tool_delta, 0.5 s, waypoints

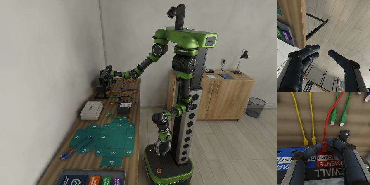R -372 841 1714, -11 99 -9, 10 -8 -99, 8, tips 0 -12 145, 12 13 146, -12 13 147. L 141 815 702, -24 88 -41, 93 33 16, 22, tips 0 20 146, 12 -19 147, -12 -19 147. Base. Camera 1706, 0 46 89, 100 1 0

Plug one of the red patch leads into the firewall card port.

R489499502501495499492t500512495i500490497m500488496 L500500500500500500499t500500500i500500500m500500500 B500500500
